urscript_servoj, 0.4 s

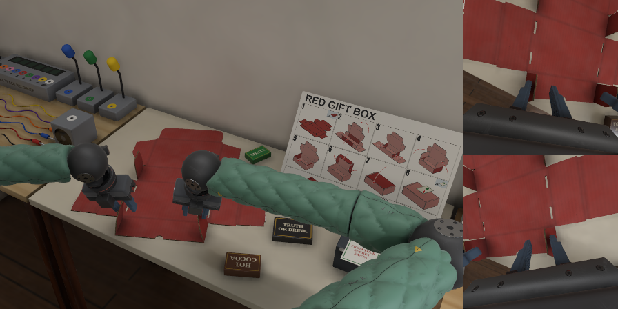R joints 84 52 -92 120 -112 69 -110, 730 -163 70, 34 18 -92, 6 -98 -17, 36. L joints 83 37 -90 116 64 -75 80, 730 18 70, 34 -18 -92, -6 -98 16, 36. Torso joints 592. Base. Camera -173 -366 948, 79 10 -60, 12 -99 -1
servoj([1.4741, 0.9095, -1.6045, 2.0915, -1.9521, 1.2105, -1.9256]) # right
rq_move(171) # right
servoj([1.4424, 0.6466, -1.5671, 2.0270, 1.1235, -1.3101, 1.3940]) # left
rq_move(171) # left
set_torso([0.592])
set_base([0.000, 0.000, 0.0000])

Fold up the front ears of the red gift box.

servoj([1.4684, 0.9140, -1.6145, 2.1109, -2.0203, 1.2119, -1.8894]) # right
servoj([1.4424, 0.6507, -1.5554, 2.0375, 1.1360, -1.3158, 1.4211]) # left
set_base([0.000, 0.000, 0.0005])
